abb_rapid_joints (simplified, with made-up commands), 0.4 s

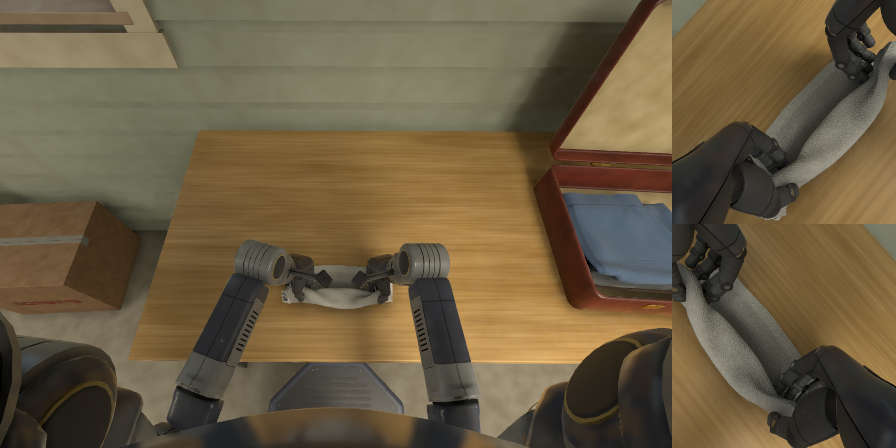R joints 40 -14 -47 100 0 -77 -12, 325 -93 841, -37 -1 -93, 88 32 -36, 20, tips 15 29 124, 22 64 126, 4 64 125, -13 64 122, -27 67 109. L joints -6 -9 -12 100 4 -75 3, 323 83 841, -37 -1 -93, -89 28 35, 9, tips 15 -35 125, 21 -59 125, 4 -58 126, -13 -52 121, -28 -54 109. Torso joints 715. Base. Head 1 60. Camera 98 1 1560, 50 1 -87, 2 -100 0
T_ROB_R: MoveAbsJ [40.2,-13.6,-46.8,100.4,-0.4,-76.6,-12.3], v10, fine, tool0;
T_ROB_R: g_MoveTo 20.0;
T_ROB_R: Set_thumb [15.2,29.1,124.1];
T_ROB_R: Set_index [21.6,64.0,125.6];
T_ROB_R: Set_middle [3.8,64.4,125.2];
T_ROB_R: Set_ring [-12.7,64.1,122.0];
T_ROB_R: Set_little [-27.1,66.7,108.9];
T_ROB_L: MoveAbsJ [-5.8,-8.7,-12.0,100.5,3.8,-75.4,2.6], v10, fine, tool0;
T_ROB_L: g_MoveTo 8.8;
T_ROB_L: Set_thumb [15.1,-34.7,124.7];
T_ROB_L: Set_index [21.3,-59.0,125.4];
T_ROB_L: Set_middle [4.4,-58.0,125.7];
T_ROB_L: Set_ring [-13.0,-52.1,121.4];
T_ROB_L: Set_little [-27.6,-54.0,109.2];
Set_torso [715.4];
Set_base [0.0,0.0,0.0];
Set_head [1.0,60.1];

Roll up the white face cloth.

T_ROB_R: MoveAbsJ [39.9,-0.5,-53.9,92.9,9.3,-87.3,-2.0], v150, fine, tool0;
T_ROB_R: g_MoveTo 19.6;
T_ROB_R: Set_thumb [15.2,29.4,124.0];
T_ROB_R: Set_index [21.7,64.4,125.5];
T_ROB_R: Set_middle [3.8,63.8,125.0];
T_ROB_R: Set_little [-27.0,66.8,109.0];
T_ROB_L: MoveAbsJ [-4.9,-0.6,-11.5,93.2,8.9,-86.4,2.9], v100, fine, tool0;
T_ROB_L: g_MoveTo 6.3;
T_ROB_L: Set_thumb [15.2,-36.3,123.7];
T_ROB_L: Set_index [21.2,-58.7,125.0];
T_ROB_L: Set_middle [4.4,-57.6,125.6];
T_ROB_L: Set_ring [-12.9,-51.9,121.3];
T_ROB_L: Set_little [-27.5,-53.9,109.2];
Set_head [1.1,59.9];
